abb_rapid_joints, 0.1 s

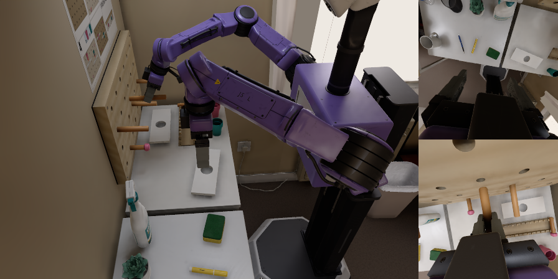R joints 127 42 54 85 -57 -74 59, 647 -257 1052, 43 0 -91, 0 -100 0, 18. L joints 151 37 54 94 -6 -117 83, 458 185 1188, 0 0 -100, 0 -100 0, 94. Torso joints 724. Base. Camera 467 749 1723, -4 -74 -67, -100 7 -2
T_ROB_R: MoveAbsJ [126.9,41.5,54.0,85.5,-57.1,-74.4,59.2], vmax, fine, tool0;
T_ROB_R: g_MoveTo 17.6;
T_ROB_L: MoveAbsJ [151.0,36.7,54.1,94.3,-5.6,-116.6,83.1], vmax, fine, tool0;
T_ROB_L: g_MoveTo 94.0;
Set_torso [723.9];
Set_base [0.0,0.0,0.0];

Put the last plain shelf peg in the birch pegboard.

T_ROB_R: MoveAbsJ [125.2,39.3,54.6,81.5,-56.1,-74.2,57.4], vmax, fine, tool0;
T_ROB_R: g_MoveTo 0.0;
